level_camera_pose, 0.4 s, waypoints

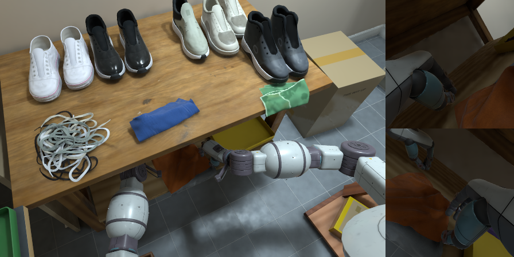R 83 1065 555, -13 98 17, -55 -21 81, 36, tips 20 30 153, 31 86 155, 5 86 155. L -181 1085 647, 5 83 55, -7 55 -83, 0, tips 21 -52 152, 31 -65 155, 6 -62 154. Base. Camera 1495, 1 83 56, 100 -1 0
R521766389487598517445479581036t500500500i500500500m500500500 L455771412505583555493555417000t500500500i500500500m500500500 B500500500

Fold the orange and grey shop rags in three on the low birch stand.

R521767384493599512445486582034t501501501i500499500m500499500 Lt500502500i499502499m500498500
